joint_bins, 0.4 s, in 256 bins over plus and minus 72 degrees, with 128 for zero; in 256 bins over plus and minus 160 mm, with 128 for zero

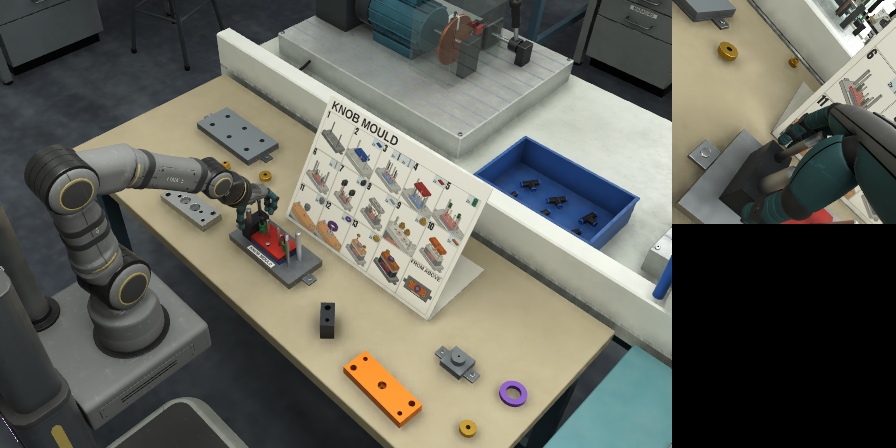R joints -8 -15 -9 143 0 15 -1, 398 12 67, 0 3 -100, 100 0 0, 61, tips 13 1 105, 18 75 105, 4 74 106. Torso joints 487. Base. Camera -245 -883 1151, 49 50 -71, 71 -70 0

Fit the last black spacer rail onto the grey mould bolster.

120 116 109 120 135 147 103 242 128 127 128 128 130 128 128 131 128 128 128 128 128
